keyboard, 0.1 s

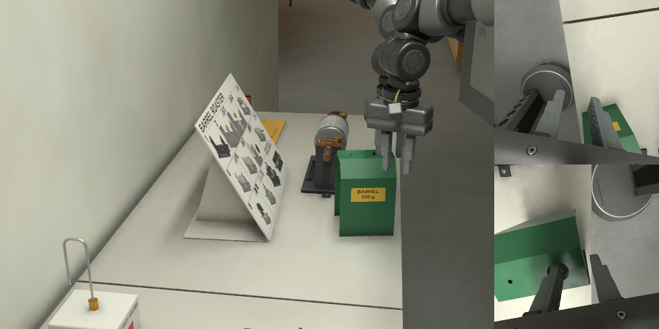R 304 569 1450, 0 100 0, 100 0 -1, 34. L 273 506 1218, 0 100 0, -85 0 53, 31. Base. Camera 754, -1 38 93, 100 3 0

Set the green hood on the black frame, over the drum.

R> f2
